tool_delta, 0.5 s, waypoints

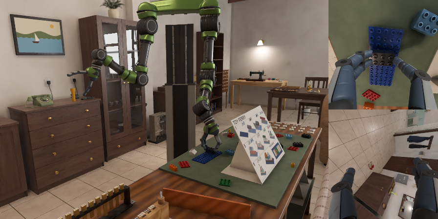R -536 134 1461, -67 52 -52, -42 -85 -31, 126, tips 0 -75 146, 12 74 147, -12 74 147. L 251 498 1277, -1 100 2, 74 2 -68, 41, tips 0 29 145, 12 -29 147, -12 -30 146. Base. Camera 1350, -1 20 98, 100 3 0

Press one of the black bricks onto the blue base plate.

R500500500i500500500m500500500 L502502508500500500485t500474491i500522493m500522493 B500500500
